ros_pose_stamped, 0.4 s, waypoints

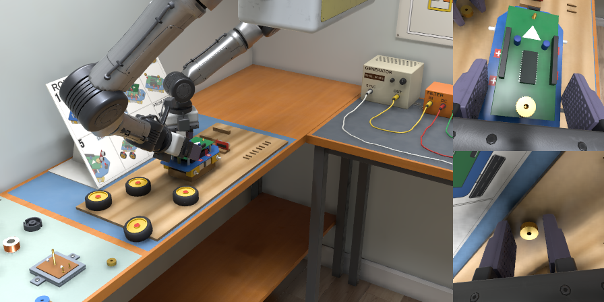R 447 -108 879, -1 -1 -100, -63 -77 1, 32. L 340 23 941, -1 -82 -57, -100 1 0, 80. Base. Camera -602 1199 1672, 51 -74 -44, -83 -56 -1
right_pose: {position: {x: 0.4466, y: -0.1078, z: 0.8785}, orientation: {x: 0.941, y: -0.337, z: -0.001, w: 0.005}}
right_gripper: {position: 0.0321}
left_pose: {position: {x: 0.3401, y: 0.0232, z: 0.9406}, orientation: {x: 0.625, y: -0.630, z: 0.323, w: 0.329}}
left_gripper: {position: 0.0804}
base: {forward: 0.0000, left: 0.0000, turn_left: 0.000}

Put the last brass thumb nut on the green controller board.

right_pose: {position: {x: 0.4461, y: -0.1082, z: 0.8739}, orientation: {x: 0.941, y: -0.337, z: 0.001, w: 0.003}}
left_pose: {position: {x: 0.3403, y: 0.0233, z: 0.9410}, orientation: {x: 0.624, y: -0.631, z: 0.322, w: 0.329}}
